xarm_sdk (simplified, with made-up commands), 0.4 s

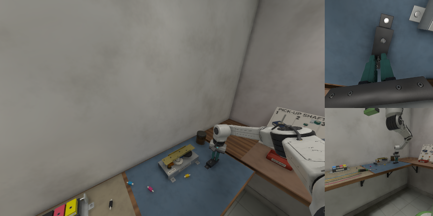R 501 -570 921, 0 0 -100, 100 -1 0, 14. Base. Camera 493 117 1531, 51 -78 -37, -84 -55 0
arm.set_servo_cartesian([500.8, -570.4, 920.9, 179.9, 0.2, 89.5])
arm.set_gripper_position(124)
base.move(0.0, 0.0, 0.0)

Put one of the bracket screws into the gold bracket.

arm.set_servo_cartesian([500.5, -570.1, 923.2, 179.9, 0.2, 89.5])
arm.set_gripper_position(0)
